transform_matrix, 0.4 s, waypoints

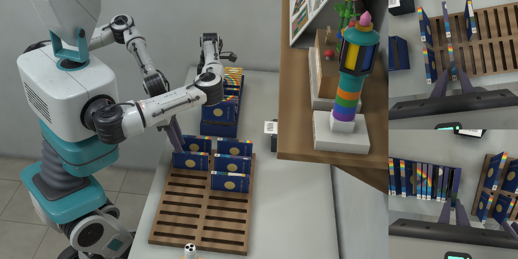R 550 -85 157, 0 0 -100, -74 -67 0, 14. L 324 -188 125, 20 -21 -96, -75 -67 0, 32. Base. Camera -421 -1214 1191, 49 62 -62, 78 -63 -1
right matrix: 0.672 -0.741 0.004 0.550 -0.741 -0.672 0.003 -0.085 0.000 -0.005 -1.000 0.157; gripper: 0.014
left matrix: 0.637 -0.746 0.195 0.324 -0.715 -0.666 -0.212 -0.188 0.288 -0.004 -0.957 0.125; gripper: 0.032
base: 0.000 0.000 0.000

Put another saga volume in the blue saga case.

right matrix: 0.672 -0.741 0.004 0.550 -0.741 -0.672 0.002 -0.087 0.001 -0.004 -1.000 0.149; gripper: 0.000
left matrix: 0.638 -0.746 0.191 0.326 -0.712 -0.666 -0.221 -0.191 0.292 0.005 -0.956 0.109
